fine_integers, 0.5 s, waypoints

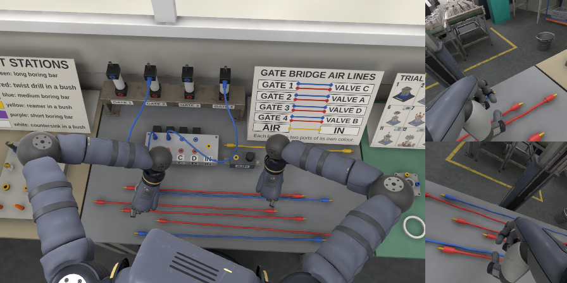R 391 -240 83, 14 -19 -97, -95 25 -19, 6, tips 17 32 106, 18 63 108, 6 43 74, -10 40 66, -22 39 60. L 330 218 93, 7 37 -93, 99 -9 4, 6, tips 18 -31 106, 18 -62 107, 6 -43 74, -10 -40 66, -21 -40 59. Base. Camera 82 -48 1191, 40 2 -92, 5 -100 0
39087,-24002,8273,18844,-24785,3804,623,1706,3150,10615,1777,6257,10769,612,4290,7399,-1005,3986,6587,-2164,3889,5963,33004,21776,9288,-21224,-19514,-4517,624,1768,-3146,10613,1819,-6203,10728,647,-4336,7402,-967,-3994,6609,-2103,-3957,5917,0,0,0

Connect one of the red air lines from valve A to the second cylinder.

40038,-28089,5118,19794,-21238,4151,660,1702,3159,10613,1732,6218,10746,603,4309,7430,-1010,3978,6588,-2071,3884,5948,36768,22829,3882,-19989,-19971,-4244,643,1696,-3118,10642,1744,-6121,10782,643,-4336,7333,-972,-4002,6559,-2081,-3958,5918,-2,0,2
